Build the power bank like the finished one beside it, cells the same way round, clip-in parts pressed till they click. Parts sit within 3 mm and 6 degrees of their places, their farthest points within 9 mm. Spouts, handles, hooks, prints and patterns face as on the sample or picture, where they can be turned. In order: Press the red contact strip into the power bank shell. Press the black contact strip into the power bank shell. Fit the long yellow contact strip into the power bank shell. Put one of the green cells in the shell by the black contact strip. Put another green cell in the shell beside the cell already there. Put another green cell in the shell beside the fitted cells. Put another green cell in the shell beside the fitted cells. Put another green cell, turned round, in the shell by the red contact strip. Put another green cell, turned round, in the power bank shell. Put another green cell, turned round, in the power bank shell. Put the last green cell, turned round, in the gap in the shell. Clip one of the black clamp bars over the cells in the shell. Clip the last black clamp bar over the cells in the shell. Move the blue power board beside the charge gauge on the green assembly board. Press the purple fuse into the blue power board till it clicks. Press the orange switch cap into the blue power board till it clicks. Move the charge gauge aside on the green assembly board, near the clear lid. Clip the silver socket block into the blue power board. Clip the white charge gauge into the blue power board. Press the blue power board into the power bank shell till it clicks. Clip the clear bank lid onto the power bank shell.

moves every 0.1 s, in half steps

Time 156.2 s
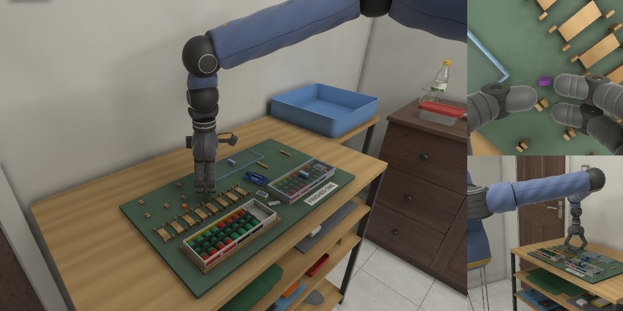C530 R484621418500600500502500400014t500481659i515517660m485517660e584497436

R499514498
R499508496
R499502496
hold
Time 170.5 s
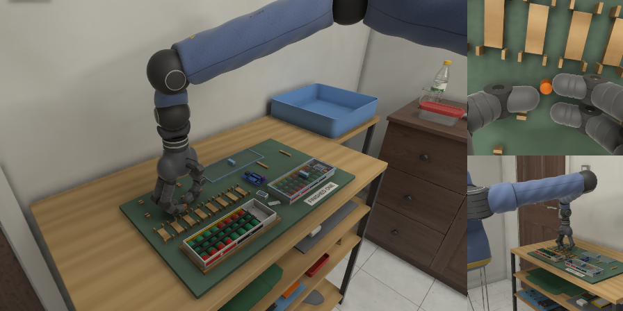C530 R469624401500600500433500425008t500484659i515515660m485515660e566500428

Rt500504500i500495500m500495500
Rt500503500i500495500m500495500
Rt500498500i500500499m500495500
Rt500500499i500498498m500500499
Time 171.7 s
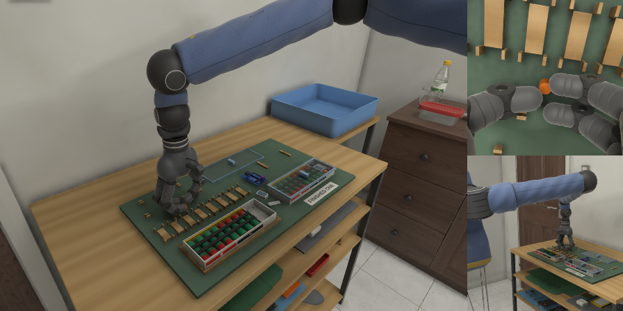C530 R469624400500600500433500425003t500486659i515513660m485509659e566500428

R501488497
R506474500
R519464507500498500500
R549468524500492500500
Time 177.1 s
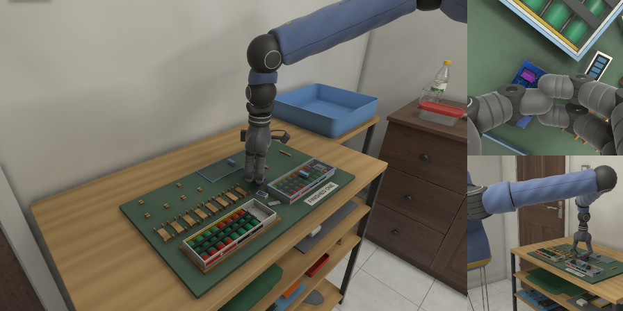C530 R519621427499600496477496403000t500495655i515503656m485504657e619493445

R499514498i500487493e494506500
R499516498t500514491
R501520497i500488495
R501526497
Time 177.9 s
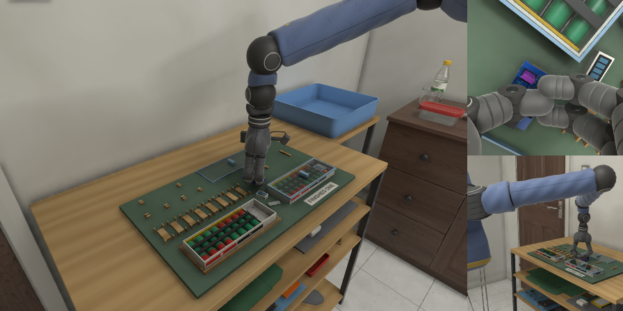C530 R519622427499600496477496403000t500496652i515503654m485503656e618493445

hold
hold
R501522497
R501514497
R501506497
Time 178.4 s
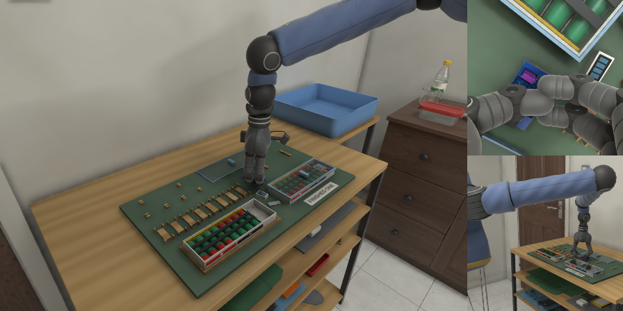C530 R519622427499600496477496403000t500496653i515503655m485503656e618493445

R501498497
R501490497
R501484496t500514491
R499478496t500510494i500491496m500491495
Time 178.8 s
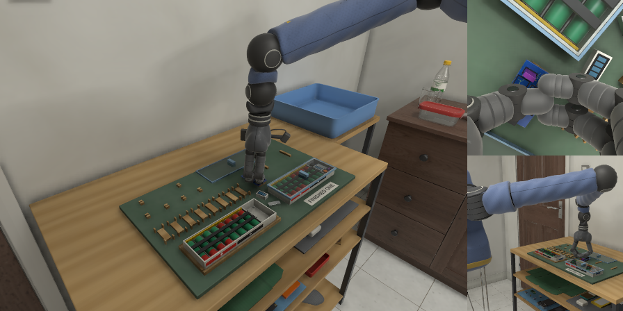C530 R519620427499600496477496403000t500496655i515503657m485503657e619493445

R499476496t500507496i500494497m500493497
Rt500506496i500494497m500494497
Rt500505497i500496498m500495497
R501498497t500505497m500495497
Rt500506497i500495498
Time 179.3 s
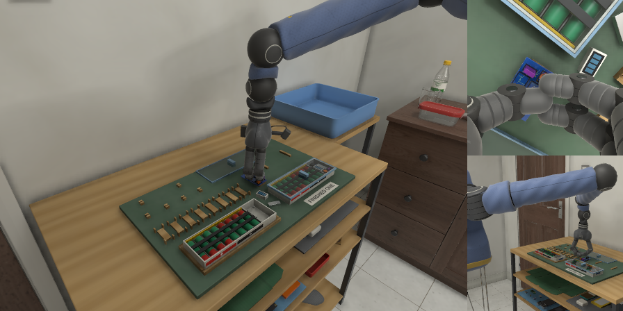C530 R519617427499600496477496403000t500495656i515504658m485504659e620491445

hold
Rt500503498i500497498m500497498
Rt500500499i500500499m500500499
Rt500499500i500501500
Rt500500499
Rt500499500m500501500
Rt500497501i500502501m500502501
Ri500503501m500503501
R500494494501496502500t500492502i500508502m500507501
R501490491501492504500t500485503i500516502m500515502
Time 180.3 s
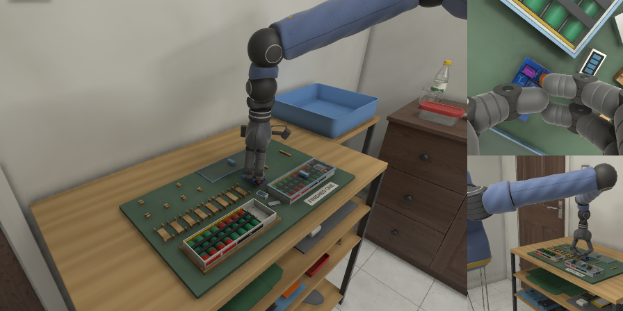C530 R519617426498600496478496403000t500490657i515508659m485508659e620491445

R502490485500486506500t500480503i500520501m500520501
R502492480499478511500e526500502
R503494476498470515500t500492500
R504494474497462518500
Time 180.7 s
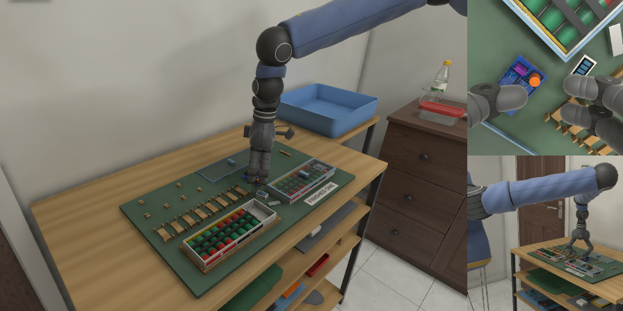C530 R520616423492600495493494400033t500471660i515527660m485527660e626491445

R505496475493458519500t500500499
R505496475492454521500
R505498475492454521500i500499500m500499500e558518505
R503498476489454520500e549514504
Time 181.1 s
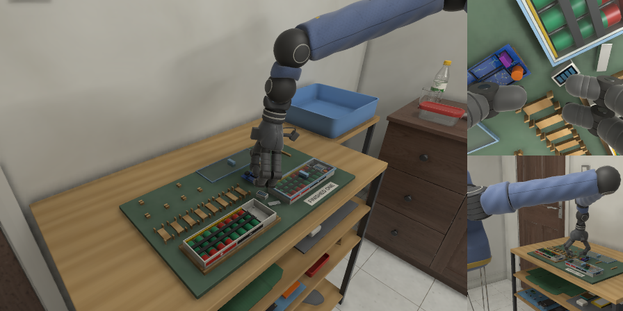C530 R520616418481597486526491404034t500471659i515528660m485528661e637494446

R501498477489456518500
R503498476488458516500
R503500476489466512500
R502500479490474509500
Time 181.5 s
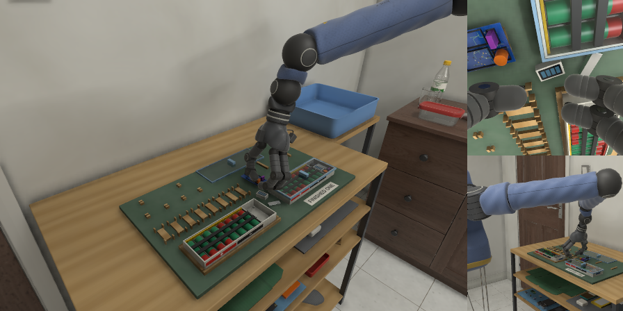C530 R521616413477593472554489417033t500471659i515527660m485527660e642496447

R501502483492482507500
R502502487495488504500
R501502491
hold
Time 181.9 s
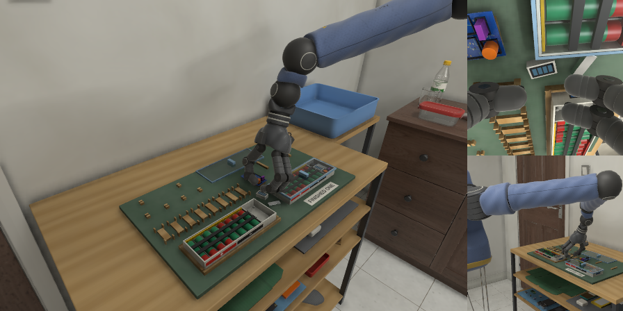C530 R521617411477591467562487423033t500471659i515527660m485527660e643498447

hold
hold
R499510496
R499524496
R499528496500498500500
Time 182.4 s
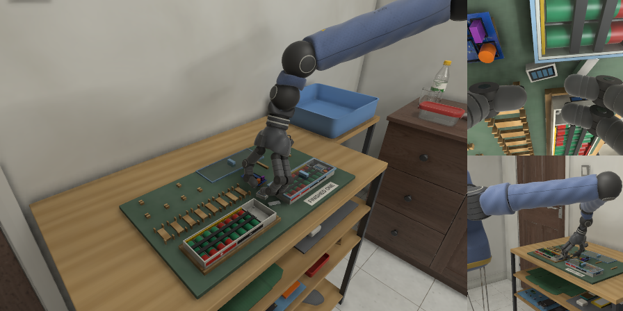C530 R521619410477591467562487423033t500471659i515527660m485527660e642499447

R499524498
R499514498501500502500
R501508497
R501502497
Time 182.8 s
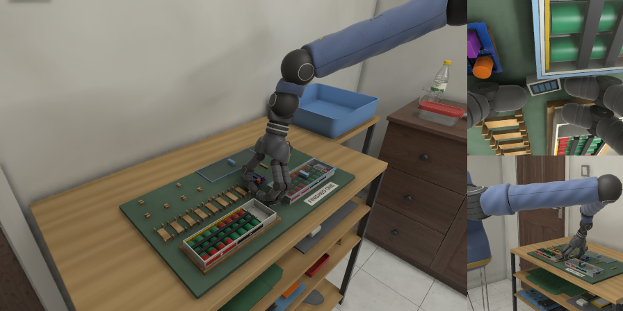C530 R521623410477591466563488423033t500471659i515527660m485527660e642502448

hold
hold
Rt500504500i500495500m500495500
Rt500505500
Ri500495500m500494500
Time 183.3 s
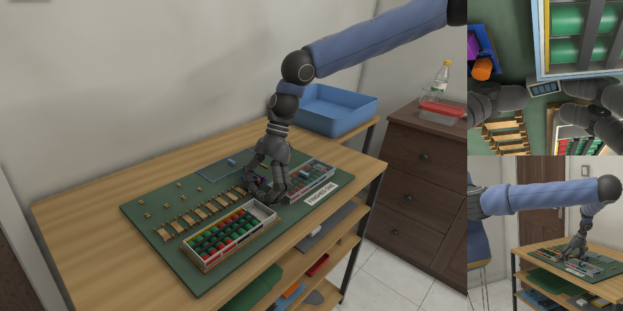C530 R521624410477591466563488423027t500474659i515524660m485524660e642502448

Rt500503500i500495500m500494500
Rt500498500i500499500m500495500
Rm500494500
Rm500494499
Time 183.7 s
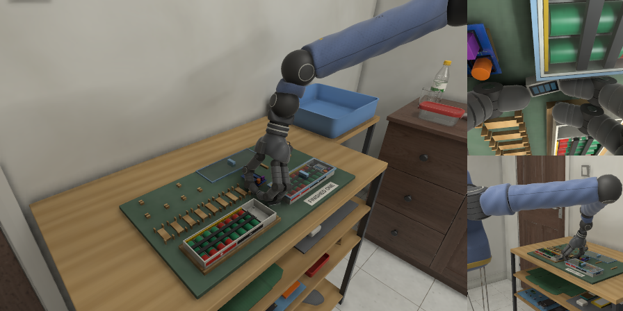C530 R521624410477591466563488423023t500475659i515523661m485518660e642502448

Rm500494500
Rm500495500
Rm500495500
Rm500495500
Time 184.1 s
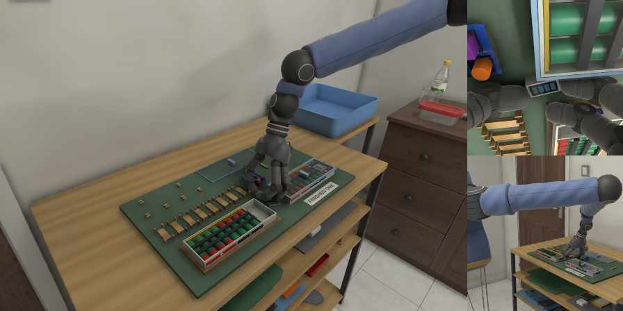C530 R521624410477591466562488423021t500473659i515523661m485511660e642502448

Rt500504499i500498499m500499499
Rt500506499i500496499m500499499
hold
Ri500496499
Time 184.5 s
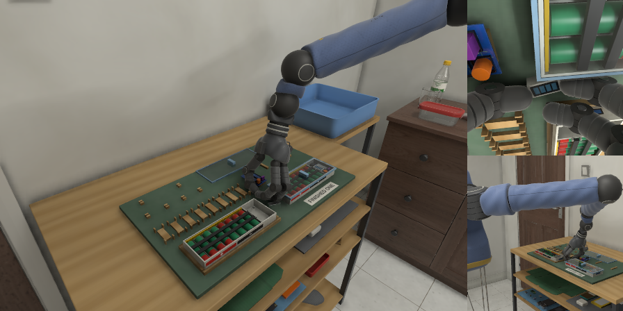C530 R521624410477591466563488423016t500477659i515523660m485509659e642502448

hold
hold
R499494496
R499488496e497492499
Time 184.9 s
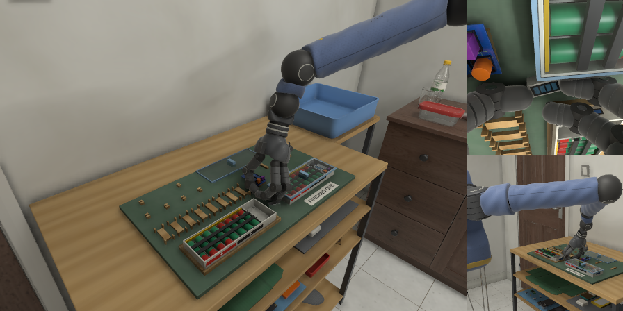C530 R521624410477591466563488423016t500477659i515523661m485509659e642502448

R499470498i500495498
R501454504
R510440526500506500500
R519438555500514500500
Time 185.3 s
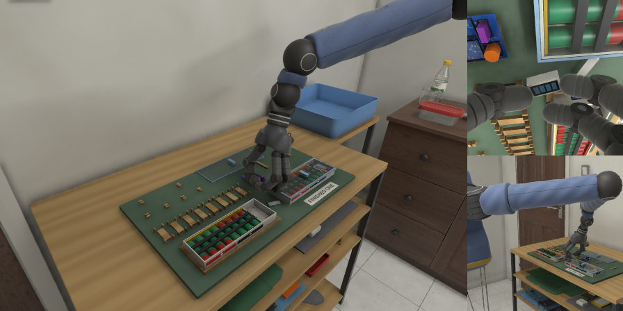C530 R521616413476591467561488422016t500477659i515522661m485509659e645498447

R531456585500526500500e565488492
R537482604500538500500t500503498
R539498611500544500500t500504498m500499499
R538506610500544500500
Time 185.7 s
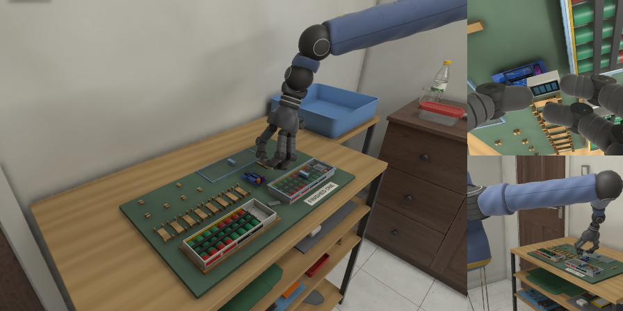C530 R528610433468591473541487410016t500477659i515522661m485508659e659498445

R535516604502540499500t500503498e551524495
R532526595502534499500t500504498e534520496
R522532564502524499500i500494498m500499500e518518498
R513534534502512499500t500505498
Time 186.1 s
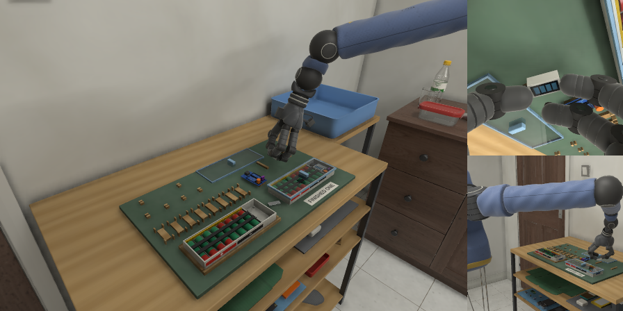C530 R534616453463591481518487403016t500477659i515522661m485508659e667502444

R505522511m500499500
Rt500504498i500495498
Rt500502499m500501501
hold
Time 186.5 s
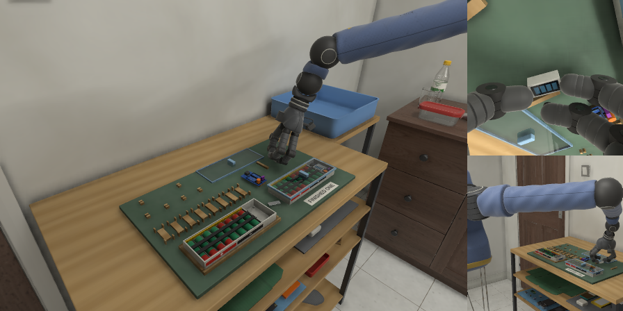C530 R535619455463591482516487402015t500477659i515523661m485507659e668503445

hold
hold
R501506497500502500500
R503514495
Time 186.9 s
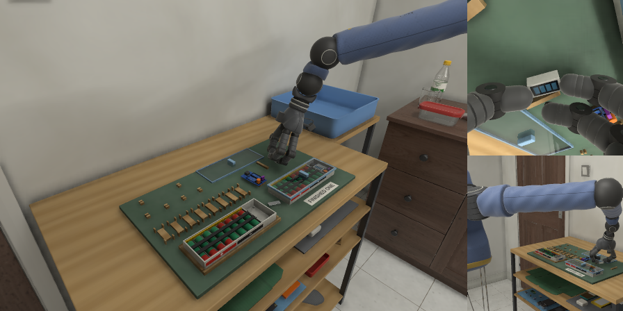C530 R535620455463591483515488402016t500477659i515522661m485508659e668504445

R503518495
R503514495
R503510497
R501506497
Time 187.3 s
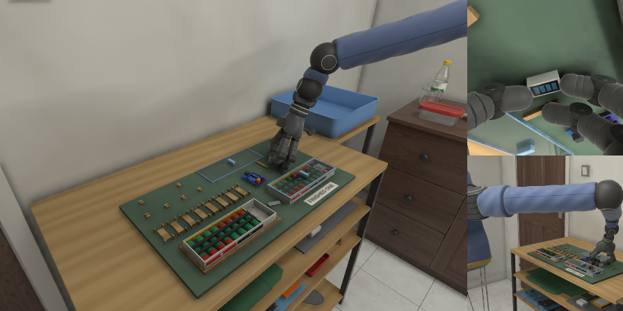C530 R536623454463591482515487402016t500477659i515522661m485508659e668505445

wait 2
Rt500502499i500497499
Rt500501500i500499500
Rt500499500i500501500m500501500
Rt500498500i500502500m500503500
Rt500496500i500504500m500504500
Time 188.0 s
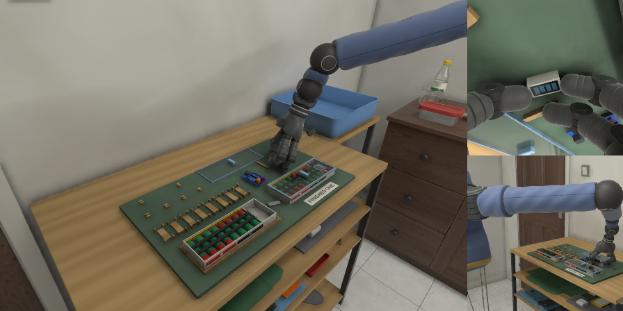C530 R536624455463591482515487402018t500476659i515523660m485509659e667506445

Rt500495500i500505500m500505500
Rt500494500i500509500m500516501
Rt500496500i500509500m500515501
Ri500503499
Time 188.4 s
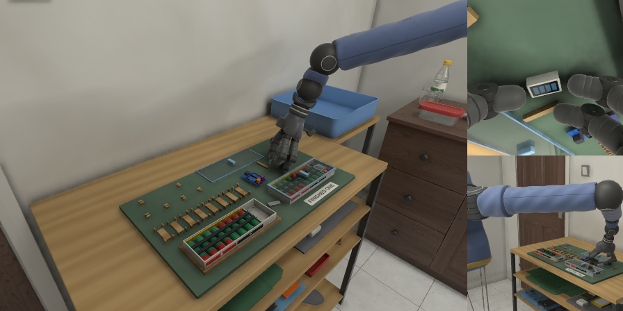C530 R536624454463591483515487402034t500470659i515532660m485522660e667506445

Ri500497500m500505500
R499496498i500494500
R499492498
R499488498t500501500
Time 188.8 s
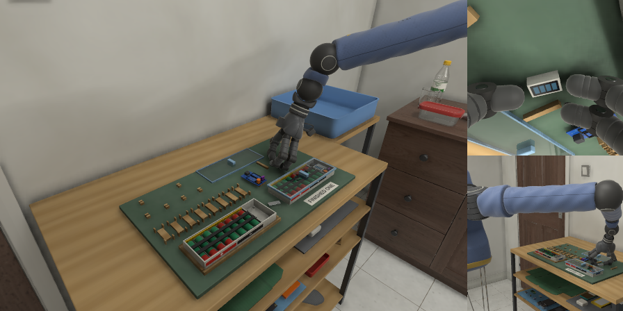C530 R536623455463591483515487402036t500469659i515528660m485527660e667506445

R501484497t500502500
R501480496t500502500
R499478496t500502500
R499478496
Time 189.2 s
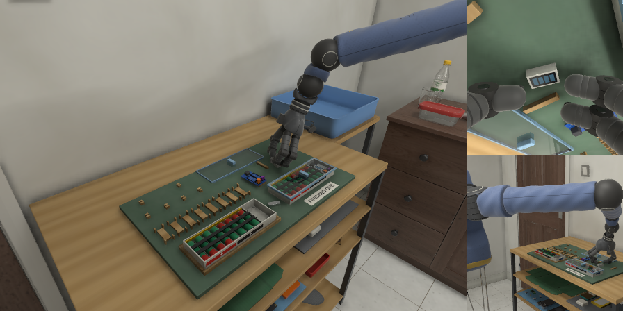C530 R536620454463591483515488402033t500471659i515527660m485527660e668505444

R499486498
hold
hold
hold
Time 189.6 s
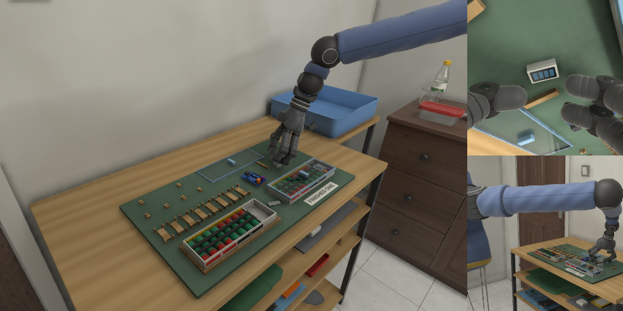C530 R536619455463591483515487402033t500472659i515527660m485527660e669504444

R499484484502500499500t500504500i500496500m500496500
R496474468503498497500t500505500i500495500m500495500
R491474438505492490500i500495500m500495500e470474503
R489482411509484482500t500503500i500495500m500495500e444464507
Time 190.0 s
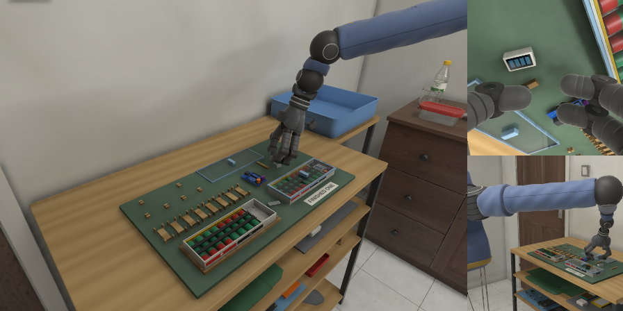C530 R535615446467593484518490402023t500476659i515522660m485522660e667501444

R486488393512478477500t500503500e419460509
R483494386514474472500t500503500e392458509
R485496383518474471500t500500499e371456504
R485496383519474473500t500501500e365454498
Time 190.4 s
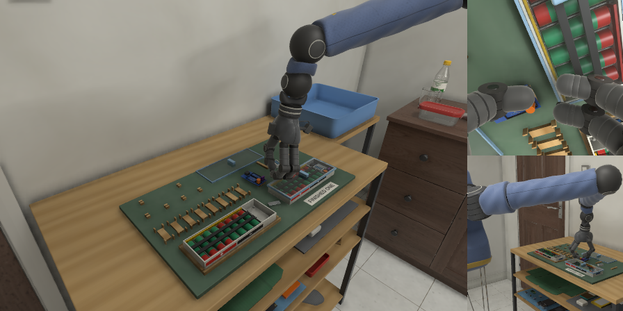C530 R532615423487599492534496406018t500478659i515519660m485519660e647492446

R488498387518476476500t500501499i500499499m500499499e368460493
R488502395513480481500t500501500i500499500m500500499e381468489
R492508421508488487500t500501500i500500501m500501500e414486491
R497512449504494492500i500500501m500500501
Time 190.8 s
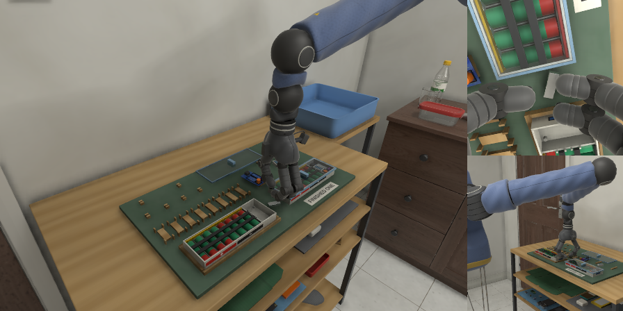C530 R531616405499600500544500410017t500479659i515519660m485519660e623485444

R499508477
R500502492500498500500
hold
hold
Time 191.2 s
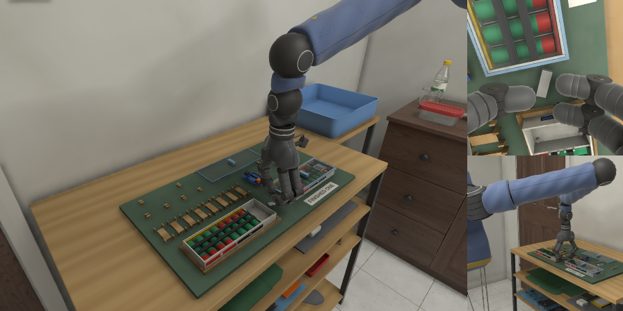C530 R531617403500600500546500411017t500480659i515519661m485519660e620485443

hold
hold
R499510496
R497524497500498500500
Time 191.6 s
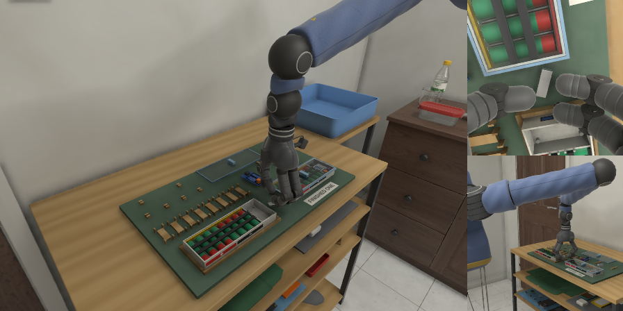C530 R530619403500600500546500411017t500480659i515519661m485519660e619486444

R497528499
R499522498
R501516497
R501510497
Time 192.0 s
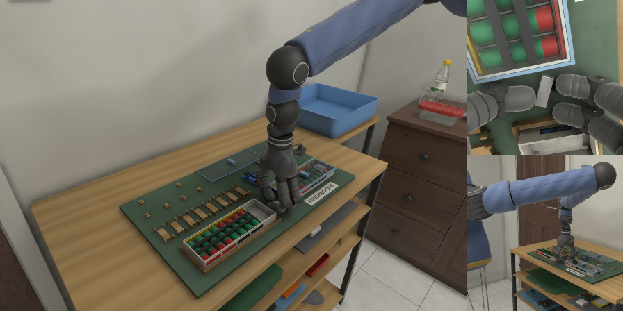C530 R530624403500600500546500411017t500480659i515519661m485519660e618490444

hold
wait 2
Rt500505500i500494500m500495500
hold
Rt500505500i500494500m500494500
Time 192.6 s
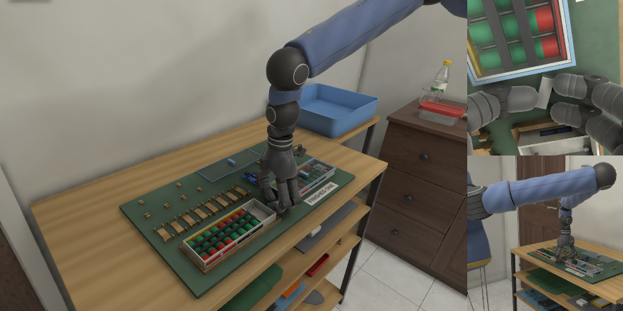C530 R530624403500600500546500411010t500483659i515515661m485515661e618490444

Rt500504500i500494500m500494500
Ri500494500m500494500
Rt500500499i500498499m500498499
Rt500504497i500496497m500496497
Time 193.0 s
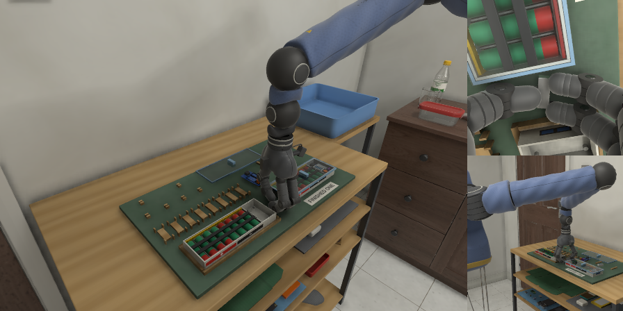C530 R530624403500600500546500411005t500485660i515512662m485512661e618490444

Rt500507494i500494495m500495495
Rt500509494i500494496m500494496
Rt500510494i500492496m500493496
hold
